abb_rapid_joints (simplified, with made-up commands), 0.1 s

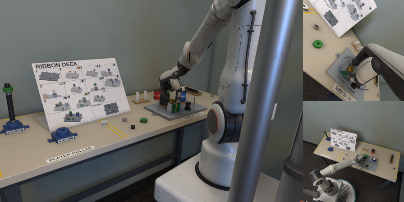R joints 34 -4 129 28 21 -75, 506 -264 94, 1 -29 -96, 100 3 1, 22, tips 21 36 177, 22 97 178, 9 60 97, -14 59 86, -31 57 78. Torso joints 428. Base. Camera -204 604 450, 67 -68 -32, -70 -71 5
MoveAbsJ [34.4,-3.6,128.8,27.5,20.6,-74.8], v10, fine, tool0;
g_MoveTo 21.9;
Set_thumb [20.9,35.6,176.5];
Set_index [21.5,97.4,178.4];
Set_middle [9.4,60.2,97.4];
Set_ring [-13.8,58.6,85.6];
Set_little [-30.7,56.6,77.9];
Set_torso [428.0];
Set_base [0.0,0.0,0.0];

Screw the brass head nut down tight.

g_MoveTo 22.5;
Set_thumb [21.2,34.6,176.6];
Set_index [21.5,97.5,178.4];
Set_middle [9.4,60.2,101.4];
Set_ring [-14.8,58.6,90.6];
Set_little [-30.4,55.9,81.7];
Set_base [-0.1,0.0,0.0];
